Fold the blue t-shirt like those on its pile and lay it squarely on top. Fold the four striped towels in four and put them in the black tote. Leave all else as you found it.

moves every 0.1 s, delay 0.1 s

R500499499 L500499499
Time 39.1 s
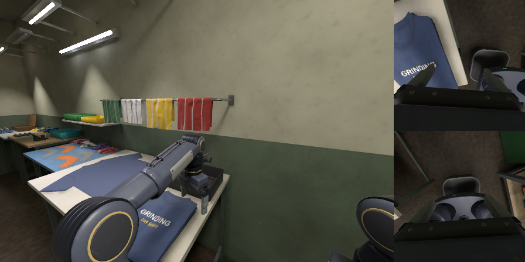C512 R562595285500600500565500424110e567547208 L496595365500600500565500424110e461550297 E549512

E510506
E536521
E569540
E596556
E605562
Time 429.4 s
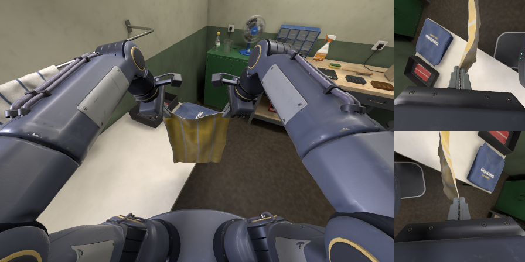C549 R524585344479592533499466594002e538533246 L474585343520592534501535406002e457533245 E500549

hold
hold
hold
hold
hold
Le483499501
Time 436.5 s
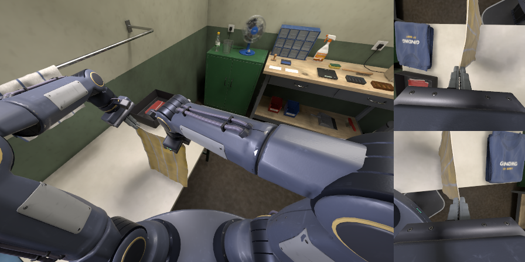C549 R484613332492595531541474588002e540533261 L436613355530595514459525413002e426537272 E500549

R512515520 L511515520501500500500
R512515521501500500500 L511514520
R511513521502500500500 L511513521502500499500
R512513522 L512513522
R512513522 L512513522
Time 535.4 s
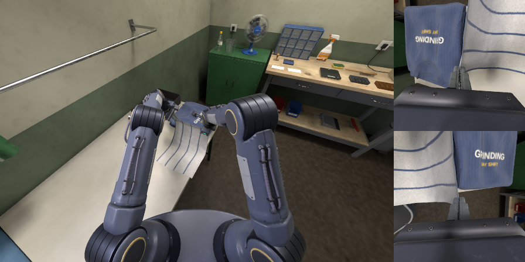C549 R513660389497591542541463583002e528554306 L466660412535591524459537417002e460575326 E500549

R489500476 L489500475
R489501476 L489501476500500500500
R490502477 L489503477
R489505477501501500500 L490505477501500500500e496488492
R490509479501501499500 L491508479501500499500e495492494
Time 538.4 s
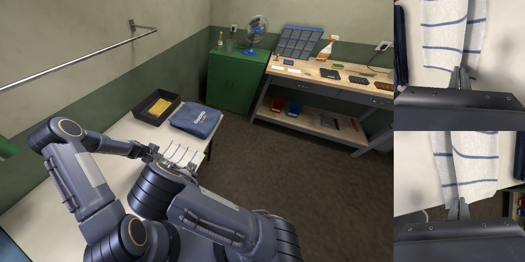C549 R490695342504586552541452577002e479576275 L444695366541586532459549423002e402578312 E500549

hold
hold
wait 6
R501500499
L502500499
hold
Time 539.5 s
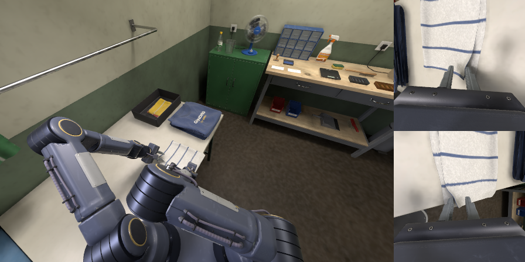C549 R490696342504585552541451577026e479577275 L444695366541586532459549423026e402578312 E500549

R501499499 L501499499
hold
R501499498500500500504 L500499498500500500504
R499497495498500501500 L498497494499499501500
R497495491497499502512 L496494490497499501512e502491496
R496489489495498503500 L495489487495499502500e509483495
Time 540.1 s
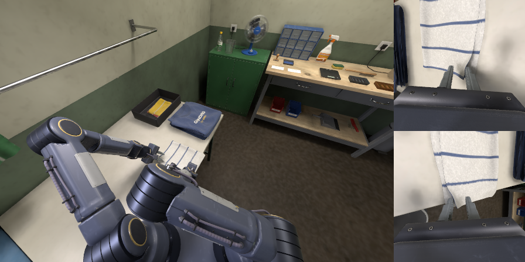C549 R490695340503586550542453578036e480574276 L443695364540586531459547422037e402576311 E500549

R496484489493498504504 L494483486493499504504e517476495
R498480492493498504500 L496478490493498504500e520474494
R499478495494498503504 L498477494494498503504e519476493
R499476497495499503500 L499476496495499503500
R501475499495500502500 L500475497495500503500
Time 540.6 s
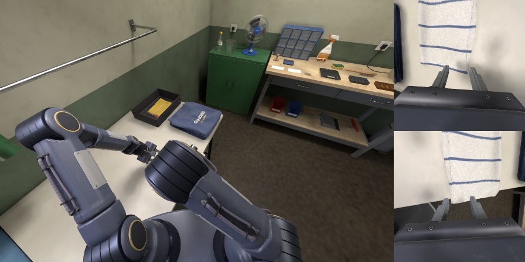C549 R488685336496591540541465584046e495559281 L440685360534591522459536416046e412563307 E500549

R504476501496500502500 L504476500496500502500
R506477503497500502503 L506477503497500501503
R509478505497500501500 L509478505497500501500
R510480506498500501500 L511480506498500501500
R510483507498500501500 L511482507498500501500
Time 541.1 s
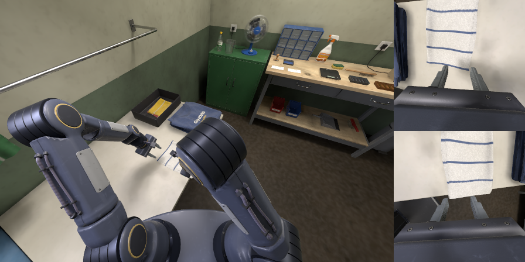C549 R490673338493594534542472586049e509548283 L443673361531594516458529414049e421555304 E500549

R510487506 L510486506498500501500
R508490505499500501500 L508490505
R506493503 L506493503
L503496501
L502498500
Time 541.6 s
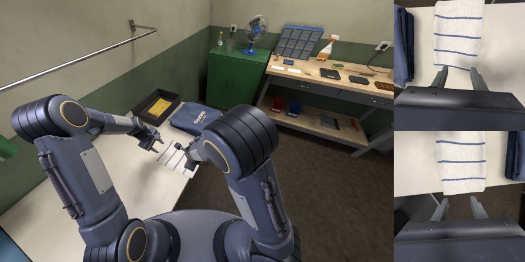C549 R494667341492595532542474587049e516545284 L447667364530594514458527413049e424553304 E500549

hold
hold
hold
B499496504
R501499499 B499489512
L501499499500500501500 B498481521
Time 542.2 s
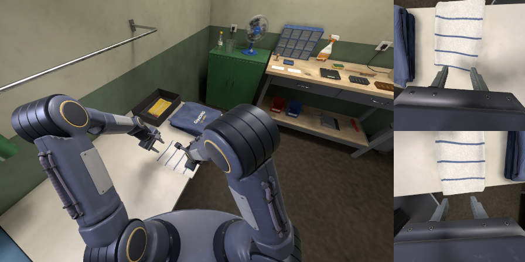C549 R495667341492595532542474587049e518545284 L447667364531594514458527413049e425553303 E500549

L502498499 B497474529
B496467537
B495460545
B495454552
B495449558
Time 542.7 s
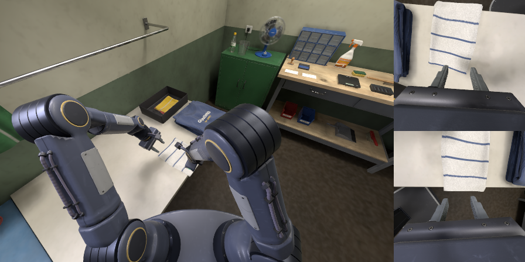C549 R495667341492594532542474587049e519545284 L447667364530594514458526413049e426553302 E500549

B495444564
B495438570
L502499499 B495436572
B494434575
B494429580
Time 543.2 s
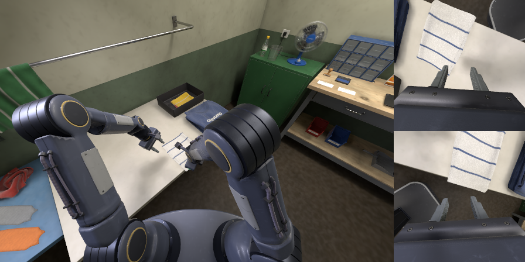C549 R495667341492594532542474587049e519545285 L447667364530594514458526413049e427553301 E500549

B494429580
B494430579
B495428581
B495432576
B495432576
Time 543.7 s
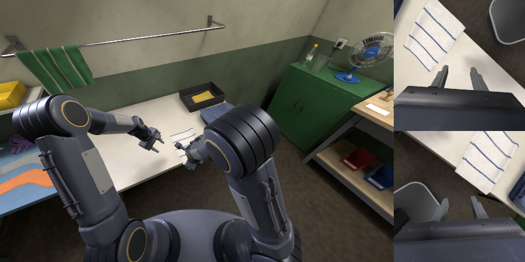C549 R494667341492594532542474587049e519545285 L447667365530594514458526413049e427553301 E500549

B494437571
B494440568
B495445563
B496451555
B496457548
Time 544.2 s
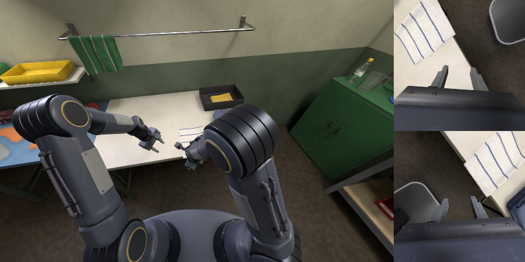C549 R494667342492594532543474587049e517545285 L447667365530594514458526413049e425553303 E500549

B496463542
B496469535
R500499499 B497477526
B498484518
B499493509
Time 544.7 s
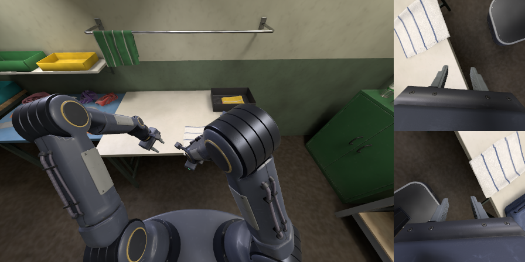C549 R494667341492594532543474587049e516545285 L447667364530594514458526413049e424553304 E500549

hold
hold
hold
hold
R503500499 L502499499
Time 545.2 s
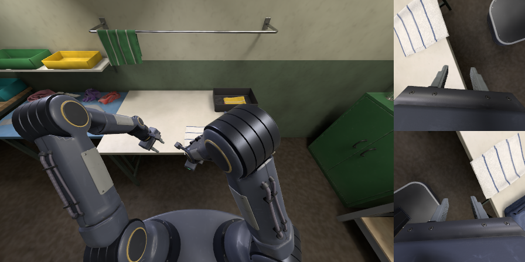C549 R494667341492594532542474587049e516545284 L447667364530594514458526413049e425553304 E500549

R509502502502497501500 L508501497502497499500
R518504507504493502503 L515504494504495498503
R528506510506489504500 L523507492506492497500
R533509512508486504500 L528509491508490496500
R534510513508485504500 L529510491509489495500
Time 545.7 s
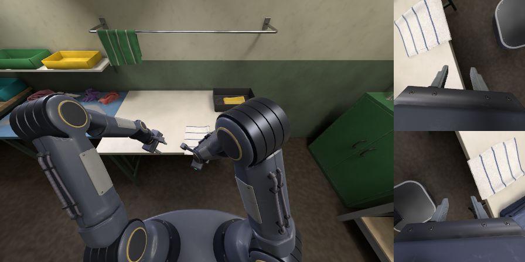C549 R503670345484592537532470590050e529545294 L454670362531592524468534412049e424553303 E500549

R531510512508486505500 L526510492509489495500
R527510511508486505500 L524511493508490496500
R523511510509485504500 L523511494508490496503
R517511509509486504500 L521512495508489496500
R512512508508487505503 L518512497509489496500
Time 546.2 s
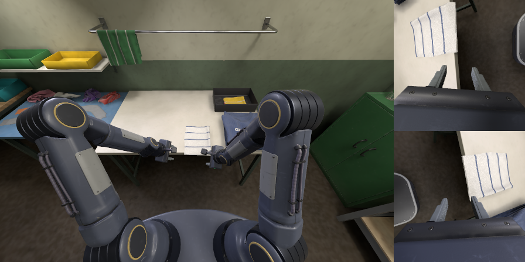C549 R518676352466583544510457590052e553553309 L468676359532584544489549414055e418560309 E500549

R507512507510490503500 L515512500511492496500e482535521
R503513507512494501500 L514512501512494498500e485540523
R499513507514499499500 L512512502513496499500e492541524
R501513509516503498500 L513512503515498500500
R501514509517504497500 L513513503516499501500
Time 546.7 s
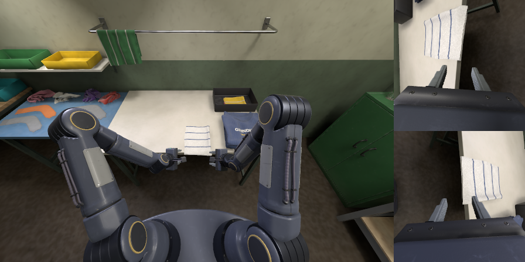C549 R520683356458571556501438579055e548565321 L476683359529571565501567426055e413581321 E500549

R501514508517504497500 L512513502515499502500
R501514507517504497500 L511514502515499501500
R500514507517504498500 L510514503516498501500
R499515506518504498500 L510515503516498501500e514550516
R498515506518505497500 L509515503516498501500e513549512
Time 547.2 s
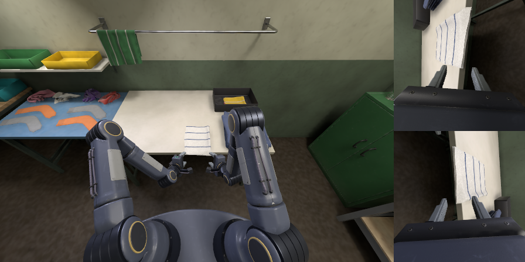C549 R520691361466552578502417556055e535587332 L482691361525550583501585448055e420606332 E500549

R497515505517505497500 L507516502515498501500
R496516504516504498500 L506516502515499501500
R497514503515503498500 L505514503513499501500
R496511501513503498500 L503511502511499501500
R496509500509502499500 L502509501508499501500
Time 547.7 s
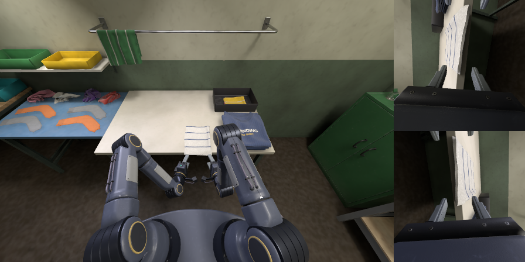C549 R518699363474528593500404529055e527612335 L485699363522527594501596472055e428627334 E500549

R497506500506501499500 L501507500506499501500
R499502500504501500500
L501500500501500500500
R500500499500500500500
hold
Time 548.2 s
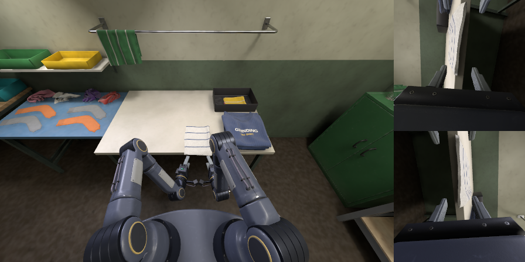C549 R517702364477520595500402520055e526617335 L485702363521520596500598479055e430631334 E500549

hold
R501499503501500500500 L499499502501500500500
R501499507501500500496 L499499507502500500496
R501499511502500500500 L499499511502500500500
R500498514503500500493 L499499513503500500493e498499500
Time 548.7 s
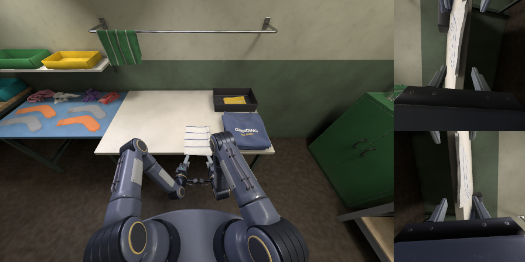C549 R517702367476518595500402519055e526617335 L485702366521518596500598481051e430631335 E500549

R501499514503500500500 L499499515503500500500e499502499
R501499514503500500500 L499499514503500500497e499500500
R501499513503500500497 L499498513503501500500
R501498511502500500496 L499499511
R501498508502500500500 L500499508502500500500
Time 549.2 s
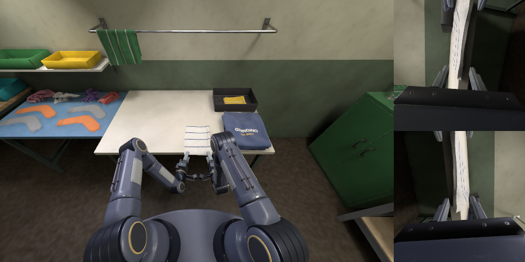C549 R518701375476513596500401514044e527617335 L485701374522513597500599486045e429630334 E500549

R500499505 L500499505
L500499502
R500499500
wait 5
L499499499
hold
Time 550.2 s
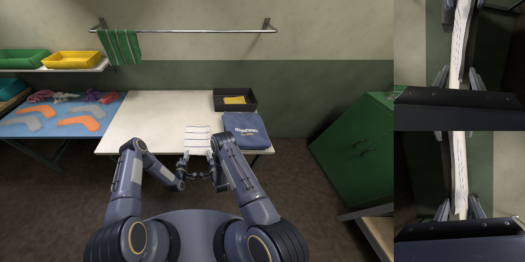C549 R518701376476512596500401513044e527617335 L484701376522512597500599487045e430630335 E500549

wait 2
R500500499500500500496 L501500499500500500496
hold
R500499499500500500496 L500499499500500500496
hold
R501499499500500500496 L500499499501500500496
L500499499501500501496
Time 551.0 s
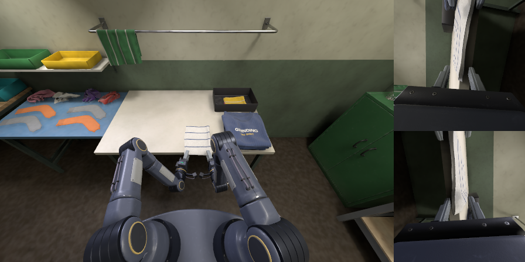C549 R517701376476513596500401513040e527617335 L484701376522512597500599487041e430630335 E500549

hold
L501499500500500500496
R500499500501500500496
L500500499500500500496
R500500499500500500496
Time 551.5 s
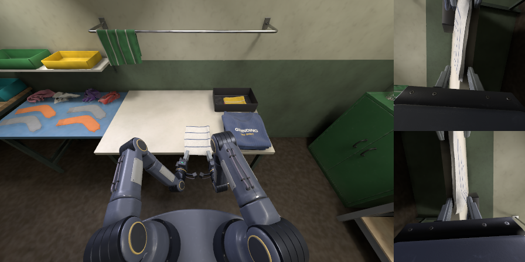C549 R518701376476512596500401512032e527618335 L484701376522512597500599488037e430630335 E500549

L500499499500500500496
R500499499500500500496 L500499499500500500496
hold
R500499499500500500496 L500499499500500500496
hold
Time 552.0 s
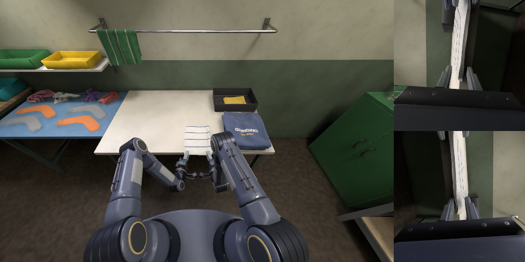C549 R518701376476512596500401513019e527618335 L484701376522512597500599488029e430630335 E500549

R500499499500500500496 L501499499500500500496
hold
R501499499500500500496 L501499499500500500496
hold
R500500499500500500497 L500499500500500500496
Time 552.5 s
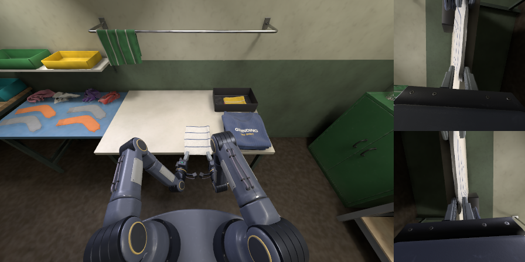C549 R518701376476513596500401513012e527617335 L484701376522512597500599488021e430630335 E500549

hold
R500499500500500500497 L500500499500500500496
hold
L500499499500500500496
hold
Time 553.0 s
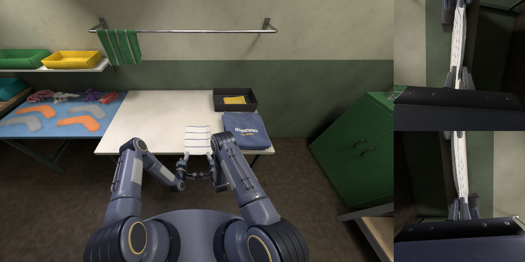C549 R517701376476513596500401513003e527617335 L484701376522512597500599487008e430630335 E500549

R500499499500500500497 L500499499500500500497
hold
hold
R501500499501500500505
L500499499501500500497
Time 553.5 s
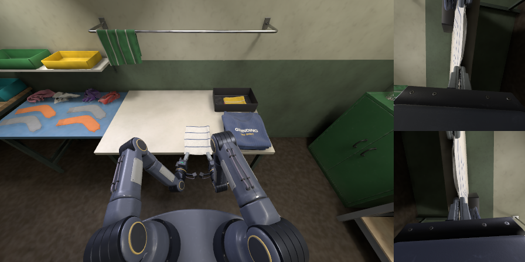C549 R518701376476512596500401513002e527618335 L484701376522512597500599487003e430630335 E500549

R500499499500500500500
R500499499 L500500499500500500500
L501500499500500500505
hold
hold
L500499500
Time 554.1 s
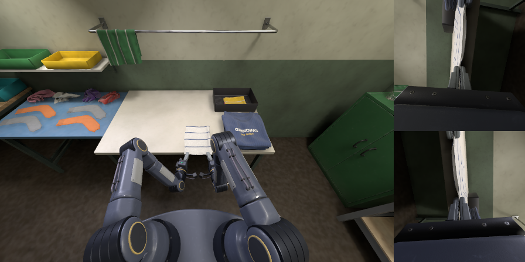C549 R518701376476512596500401513002e527617335 L484701376522512597500599488002e430630335 E500549

hold
hold
hold
Le507496502
Le526486507
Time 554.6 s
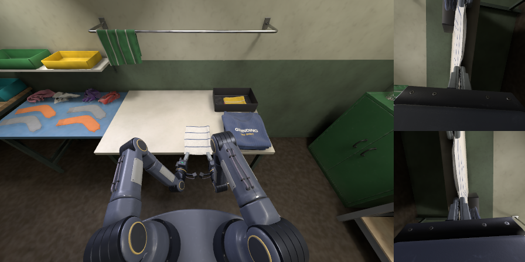C549 R518701376476512596500401513002e527618335 L484702376522512597500599488003e431630335 E500549

L501499499e541480509
Le546480507
Le549484503
Le550485500
Le547488497
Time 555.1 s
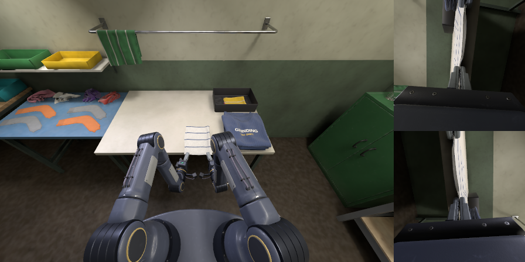C549 R518702376476512596500401513002e527618335 L484702376522512597500599488003e455621338 E500549

Le548493493
Le548494490
Le549498486
Le548500483
L500498499499499500500e544501481
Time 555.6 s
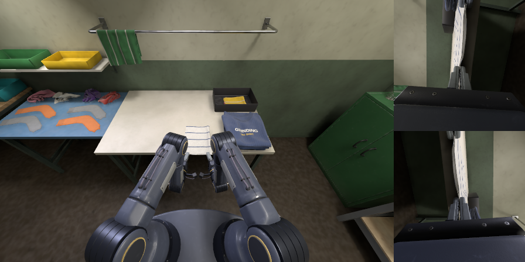C549 R517702376476512596500401513002e526618335 L484702376522512597500599488003e482618331 E500549

R500495497497500500500e500501500 L501494498496499500500e528490487
R500488496492500500500e504474500 L501489496492500500500e509476495
R499481495487500500500 L500483494488500500500
R499477493485500500500 L500478492485500500500
R499474491484500500500 L501474491484500500500
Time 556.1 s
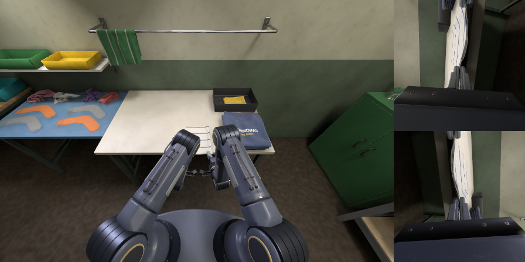C549 R517694374477528593500404529002e528601334 L484694374522528594500596471003e488602327 E500549

R500473490483500500500 L500473490483500500500
R500471489483500500500 L500471489483500500500
R500472488484500500500 L500471488483500500500
R500471488484500500500 L500470488484500500500
R500470488484500499500 L500470488484500500500
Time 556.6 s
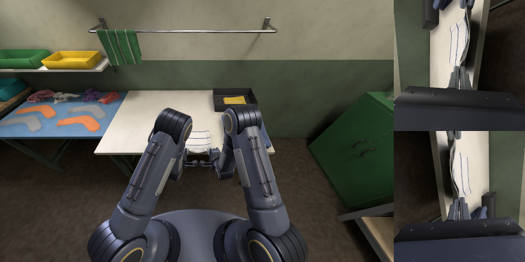C549 R517679368477555580500417556002e535569322 L484679368522555581500582443002e480569316 E500549

R500469489484500499500 L500470488484500500500
R500470490484500500500 L500471489484500500500
R500469490485500500500 L500470490485500500500
R500468490487499500500 L500468491486500500500
R500468491488499500500 L499467491487500500500
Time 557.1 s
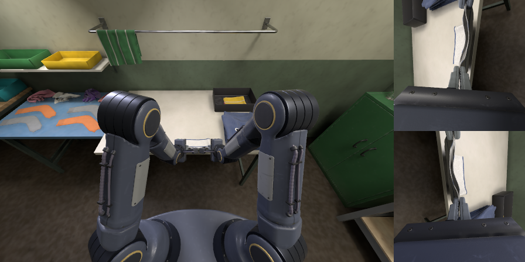C549 R518663363477575562499436577002e546546301 L485663363522575562500564423002e463546298 E500549

R500468492488500500500 L499468491488500500500
R500469492488500499500 L500470492488500500500
R500469492487500499500 L500470492488500500500
R499472492486500500500 L500471492486500500500
R500476492485500500500 L501475492484500500500
